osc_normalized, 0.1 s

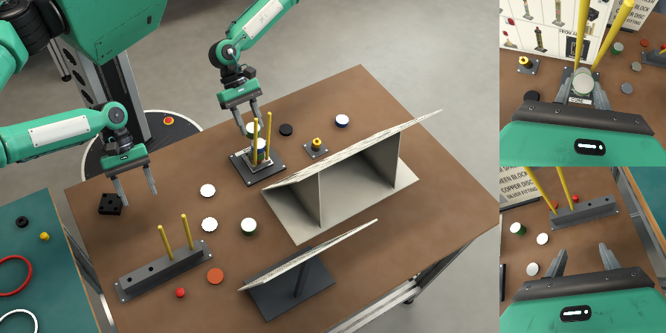R 485 -304 112, 63 -28 -72, -41 -91 0, 64. L 564 39 130, 67 -24 -70, -33 -94 0, 41. Camera 1061 -548 1080, -36 42 -83, 76 65 0

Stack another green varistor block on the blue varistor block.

[0.000, 0.000, 0.000, 0.000, 0.000, 0.000, -0.16, 0.012, -0.005, -0.002, 0.000, 0.000, 0.000, 0.60]
